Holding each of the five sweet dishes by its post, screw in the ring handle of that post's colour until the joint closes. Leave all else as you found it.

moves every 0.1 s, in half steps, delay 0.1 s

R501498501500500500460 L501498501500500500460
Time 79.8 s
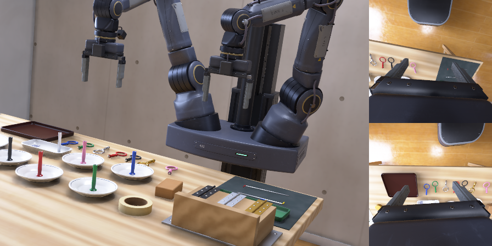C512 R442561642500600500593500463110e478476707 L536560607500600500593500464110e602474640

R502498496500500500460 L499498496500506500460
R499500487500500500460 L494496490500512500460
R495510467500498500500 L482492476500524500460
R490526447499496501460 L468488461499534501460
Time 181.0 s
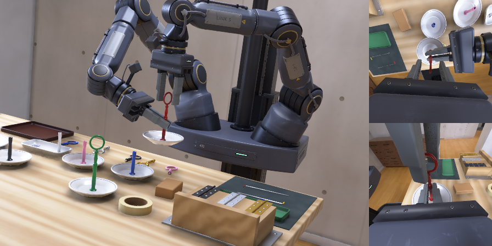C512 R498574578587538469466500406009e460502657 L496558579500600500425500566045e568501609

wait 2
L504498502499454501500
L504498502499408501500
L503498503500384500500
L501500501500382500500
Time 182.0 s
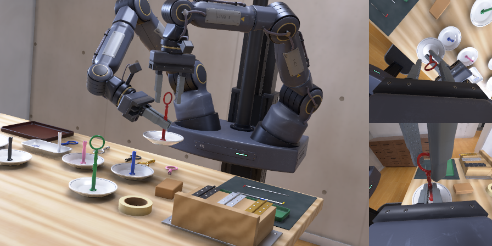C512 R498574578587538469466500406009e460502657 L495559580500600500413500450045e566498614

L504498502500382500500
L503498503500382500500
L503498503500382500500
L501498501500384500500
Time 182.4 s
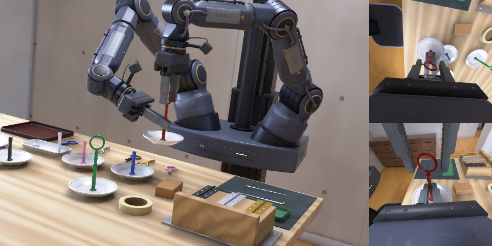C512 R498574578587538469466500406009e460502657 L496558579500600500479500402045e564496618

L503498500500382500500
L503500500500384500500
L501500501500382500500
L503498503499384501500
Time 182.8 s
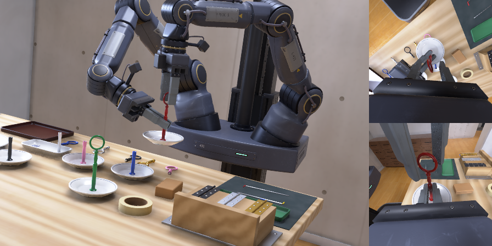C512 R498574578587538469466500406009e460502657 L496559579500600500558500419045e562495621

L504498502499382501500
L504498502501384501500
L501500501501382501500
L501498501500384500500
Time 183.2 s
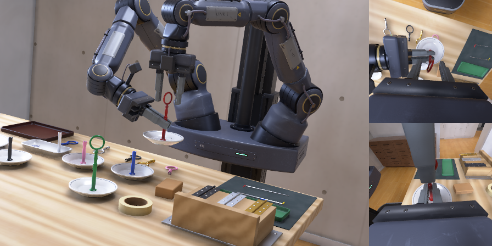C512 R498574578587538469466500406009e460502657 L496559580500600500599500490045e560494625

L501498501500384500500
L503498500500382500500
L504498502499382501500
L503498503499384501500
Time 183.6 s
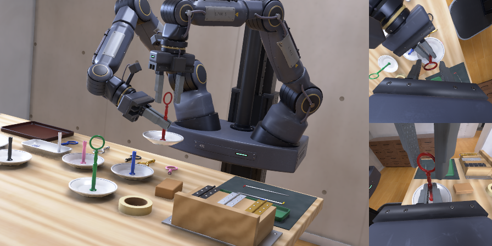C512 R498574578587538469466500406009e460502657 L496559579500600500575500566045e557494629

L503498503501382501500
L503498500501382501460
L503498500500382500460
L501498501500392500460
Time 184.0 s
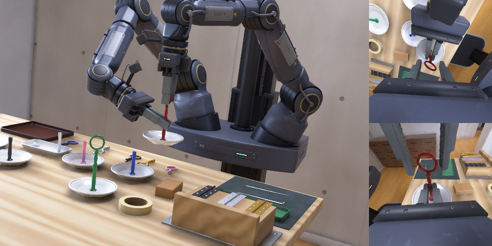C512 R498574578587538469466500406009e460502657 L496558579500600500501500600045e554494632

L501498501499430501460
L504498502499472501500
L504500502
hold
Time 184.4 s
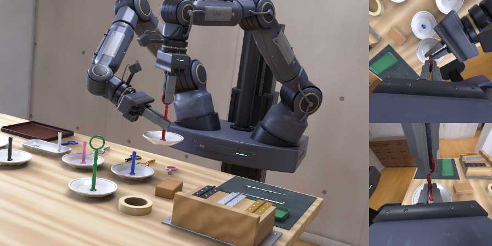C512 R498574578587538469467500406009e460502657 L496558580500600500460500592004e553494634

hold
R501496501
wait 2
L504500502500546500500
L504500502500592500500
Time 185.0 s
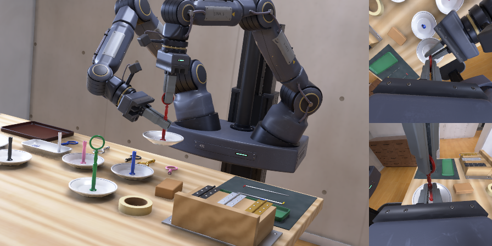C512 R498574578587538469466500406009e460502657 L495558580500600500462500593004e553494634

L504500502499614499500
L503500500499614499500
L503500500501616499500
L503500500501616499500
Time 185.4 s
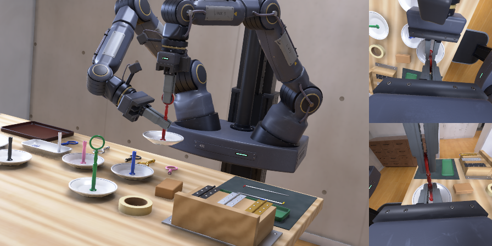C512 R498574578587538469466500406009e460502657 L495558580500600500550500587004e556494630

L504500502500614500500
L504500502499618499500
L504500502499616499500
L503500500500616500500
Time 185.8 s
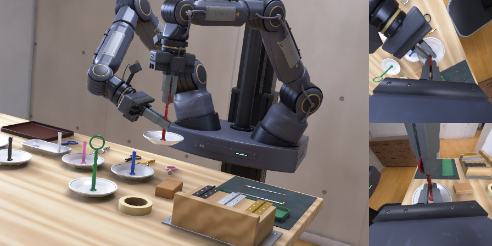C512 R498574578587538469466500406009e460502657 L496558580500600500594500533004e558493627

L503500500500616500500
L503500500500614500500
L504500502500616500500
L504500502500618500500
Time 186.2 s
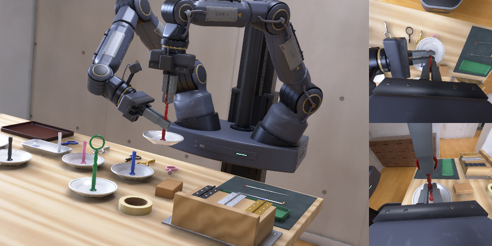C512 R498574578587539469466500406009e460502657 L496558580500600500583500444004e562494622

L504500502499616499500
L501500501499616499500
L501500501500618500500
L503500500500618500500
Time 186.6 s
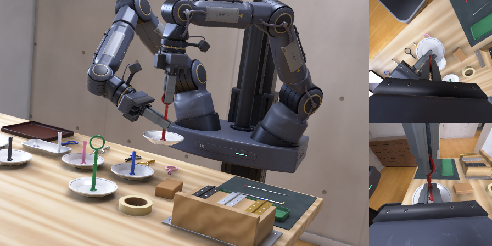C512 R498574578587538469466500406009e460502657 L495558580500600500515500401004e564496619

L504500502500616500500
L504500502500614500500
L503500503500616500500
L501500501500614500500
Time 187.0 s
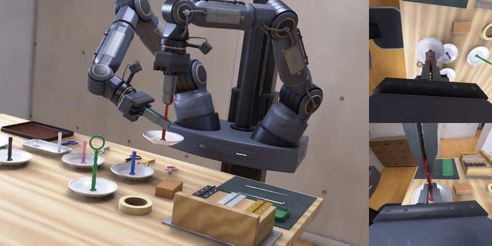C512 R498574578587539469466500406009e460502657 L496558580500600500446500416004e566497616

L501500501500616500500
L504500502500616500500
L504500502500616500500
L504500502500612500500
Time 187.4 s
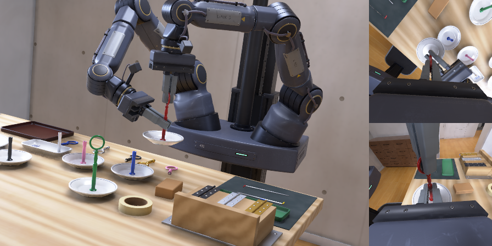C512 R498574578587539469466500406009e460502657 L496558580500600500400500493004e568499612

L501500501500592500500
L503500503500570500500
L503500503500558500500
L504500502500552500500
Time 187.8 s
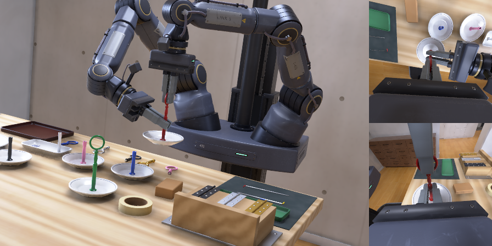C512 R498574578587538468466500406010e460502657 L496558580500600500411500546004e569500610

L504500502500534500500
hold
hold
hold
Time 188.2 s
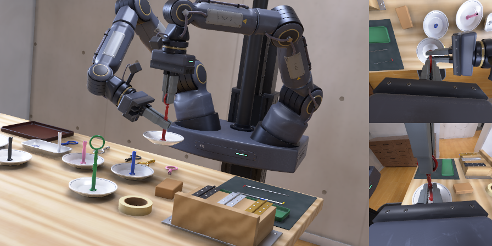C512 R498574578587538469466500406010e460502657 L496559579499600500419500559004e569501609

L501500501500500500524
hold
hold
hold
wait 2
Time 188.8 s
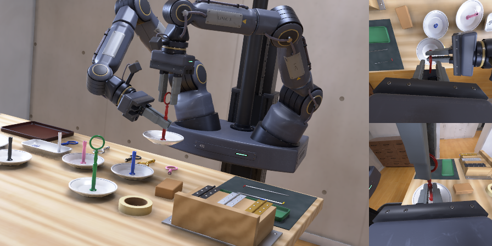C512 R498573578587538469466500406010e460502657 L496559579499600500419500559028e569501609

L503490503
L503476503
L503458503
L503444500
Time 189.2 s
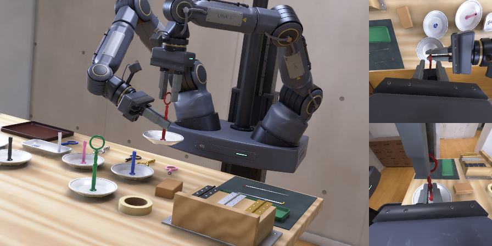C512 R498573578587538469466500406010e460502657 L496555580499600500419500559028e569500610

R500498500 L511448501
R499498499 L526468499
R488498492500506500500 L543486497500490500500
R473498481500512500500 L560496495501472499500
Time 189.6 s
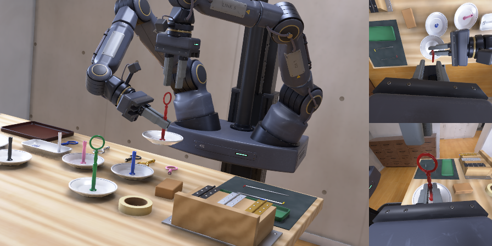C512 R497573578587538468465500406010e460502657 L500548579499600500418500557028e572497611

R451498469500520500500 L567498494500448500500
R432498456499528501500 L560502495500428500500
R411498445499534501500 L546504497500408500500
R399496440499538499500 L526508499500398500500
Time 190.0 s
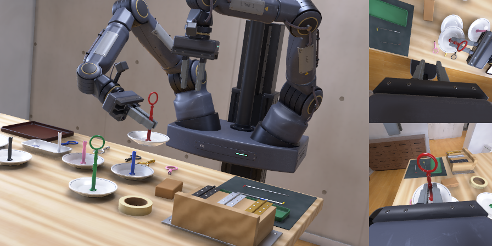C512 R486573570581538455452499412010e458504657 L511548578500600500402500521028e581492612

R393496437499542499500 L511510501500394500500
R392496436500542500500 L504512502500394500500
R393496437499542501500 L503510503501396501500
R393496437499542501500 L503508500501394501500
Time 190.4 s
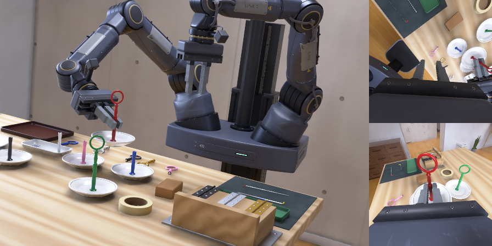C512 R464573557566538435430500429010e455508656 L513550578500600499414500449028e582489616

R389500436499544501500 L503504500500392500500
R390510437500542500500 L501502501500392500500
R400526442500540500500 L503500503500394500500
R411548451499536501500 L504498502500396500500
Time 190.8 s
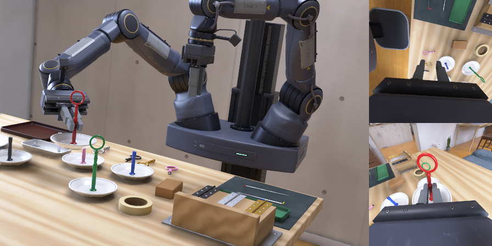C512 R442575544544538419412500452010e452515653 L513551578500600500473500404028e580487619

R426564459499532501500 L501498501500392500500
R448570472499524499500 L501498501501394501500
R470558484500516500500 L503498503501402501500
R486544494 L504498502500410500500
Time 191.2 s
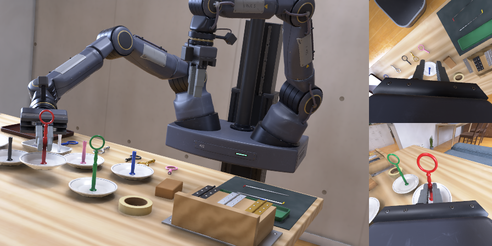C512 R427588536527538411404500471010e450528648 L513551578500600500546500411028e577486622

R499524499499504501500 L504498502500430500500
R504514502 L503498500500456500500
R504506502 L503498500500478500500
L501500501500490500500
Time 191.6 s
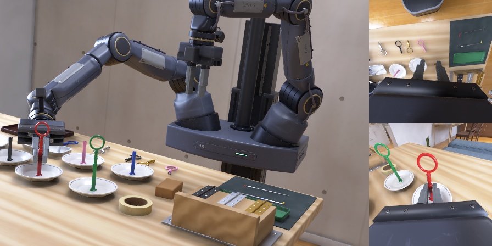C512 R426594536524537410404499473010e449533647 L513551578500600500580500440028e576485625

hold
R504498502
hold
L504498502
hold
R503498500500500500523
hold
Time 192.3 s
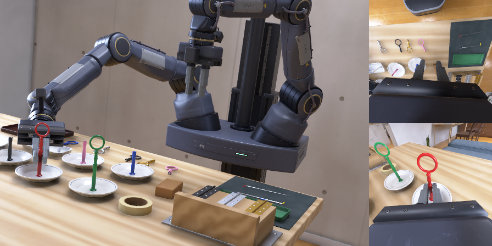C512 R426594536525537411404499473010e449533646 L513551578500600500581500441028e576485625

hold
R503498503
R503498503
hold
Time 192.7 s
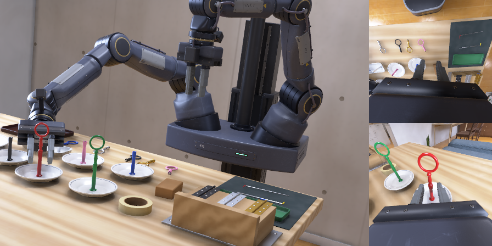C512 R426594536525537411404499473033e449533646 L513551578500600500581500441028e576485625

R500494508 L501498501500500500497
R497490521 L501498501500500500497
R492474539
R487454555
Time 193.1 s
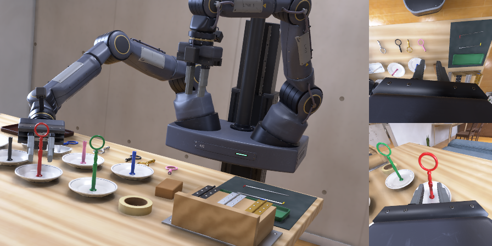C512 R426593538524537411404499473033e448532648 L512551578500600500581500441028e575485625

R488432553501496501494
R499416535504492502500
R513426521507484502500
R523450520511476503500
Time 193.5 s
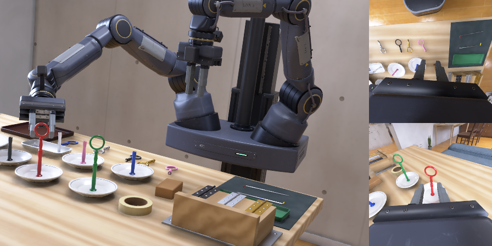C512 R424579547527539412405499470033e448520655 L512551578500600500581500441025e575485625

R534478529515464508500
R546494537521454511500
R556502544523446514500
R558506550523444517500 L504500502
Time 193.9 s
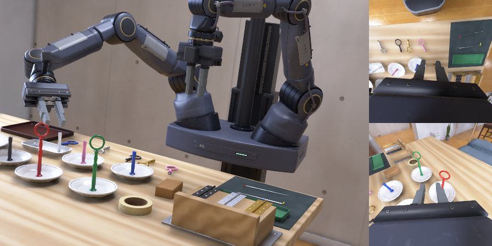C512 R433575555549553431419499441027e451518652 L512551578500600500581500441025e575485625

R558506553520442520500
R558504553519440521500
R555504553517442522500
R556504554514442525500
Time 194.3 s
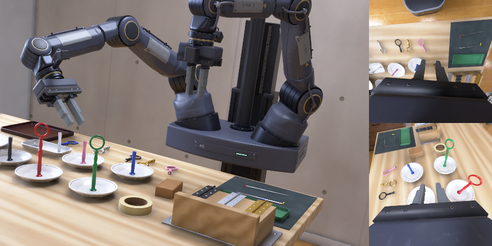C512 R443576565562569462449499414027e455519647 L513551578500600500581500441025e575485625

R555504556511440528500
R552502553508440527500
R549504552507440529500e549468480
R548502551504440529500
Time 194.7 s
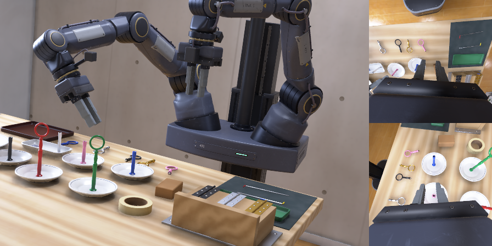C512 R453578576556582492488499401027e463513644 L513551578500600500581500441025e575485625

R548502551501440528500
R547502549498442528500
R545502548496442528500
R543502545493442528500
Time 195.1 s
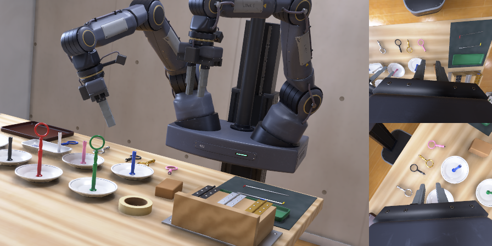C512 R461578585540591510525500403027e472504645 L513551578500600500581500441025e575486625

R541500543489442526500
R543500542486442526500 L501498501
R539506538483442523500
R532518530483442520500
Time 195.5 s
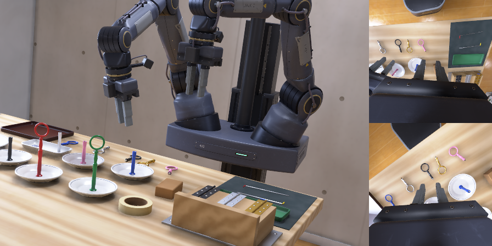C512 R471579594515598513566500425027e483489655 L513551578500600500581500441025e575486625

R523536520483446517500
R516554512482452516500
R508562506485462510500
R504558502488472508500
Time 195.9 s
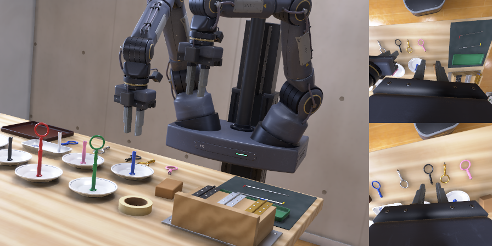C512 R474590597501600504588501452027e485486658 L513551578500600500581500441025e575486625

R500546500493484504500
R501530501496492501500
R501514501
hold
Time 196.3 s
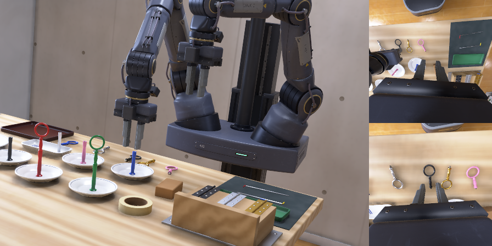C512 R474597597499600500591501459027e484488656 L513551578500600500581500441025e575486625

hold
hold
R500506503499500501496
R499516501
R499530501500500500500
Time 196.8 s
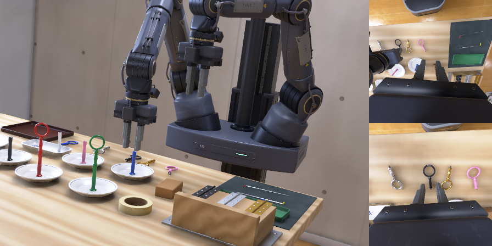C512 R474598597499600500591501459027e484488656 L513551578500600500581500441025e575486625

R500538500
R500534500
R499522501
R500510503
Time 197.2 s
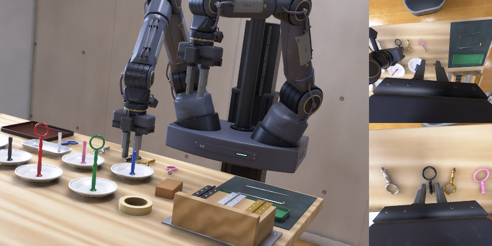C512 R473605596499600500591501459023e483491652 L513551578500600500581500441025e575486625

R501502501
hold
R501498501500500500478
hold
hold
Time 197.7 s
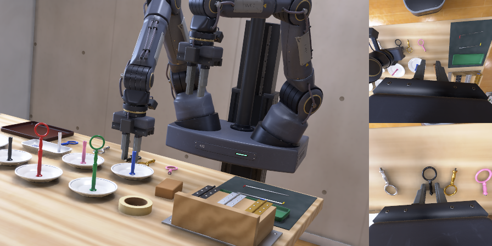C512 R473606597499600500591501459023e483492652 L513551578500600500581500441025e575486625

hold
hold
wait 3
R500490500
R501480501
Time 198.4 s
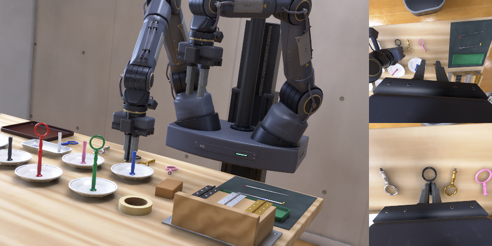C512 R473606597499600500591501459006e483492652 L513551578500600500581500441025e575486625

R503464500
R504448502503504500500
R504432502507510496500
R507424505513516494500
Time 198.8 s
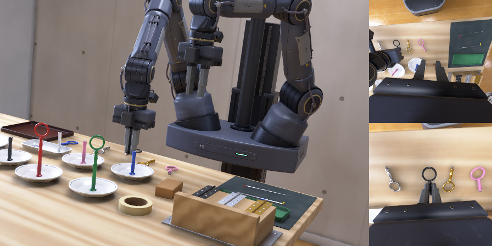C512 R473599597499600500591501458006e484489655 L513551578500600500581500441025e575486625

R514426504521526487500
R520430501527534482500
R528444499531540478500
R536456495533546474500
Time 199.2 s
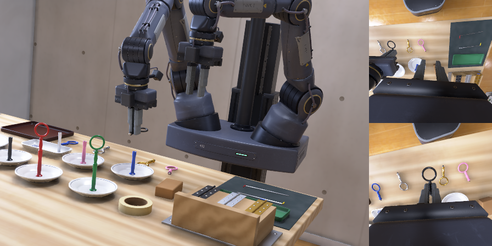C512 R476583597511598515580500440006e484489655 L513551578500600500581500441025e575486625

R543474494530548471500
R546488491526548466500
R549494486523548463500
R549494483522548462500
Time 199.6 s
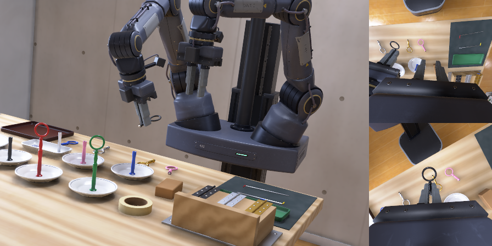C512 R485578595539588526555500417006e481495648 L513551578500600500581500441025e575486625

R546492483518546460500
R548492481514548458500
R546492480511548458500
R545490478507546459500
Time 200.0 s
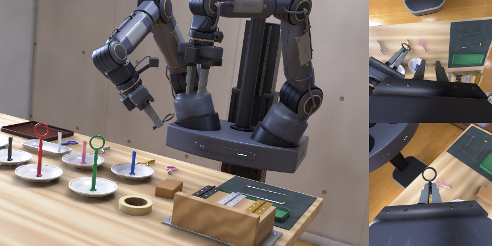C512 R493577591566572520529500404006e476499647 L513551578500600500581500441025e575486625

R544490477502548458500
R542490476500548457500
R541490474497548457500
R540488475492548458500
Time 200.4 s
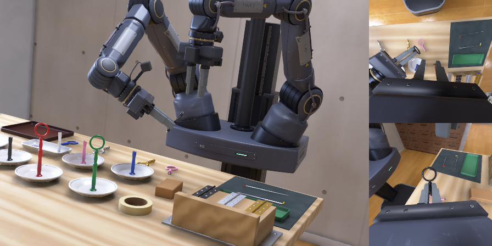C512 R502575586588548496495500400006e470501650 L513551578500600500581500441025e575486625

R537486475488548460500
R534484475485546460500
R528482478484542464500e474514510
R524480482483538469500
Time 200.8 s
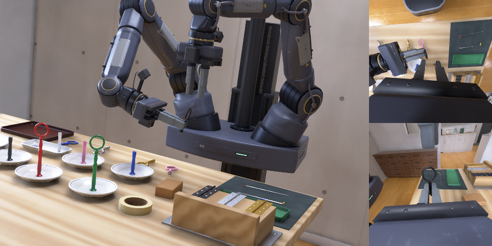C512 R510572581591519463462500407006e463502654 L513551578500600500581500441025e575486625

R518480487486530478500
R512484492490522485500
R507490496494512490500
R504496499496506496500
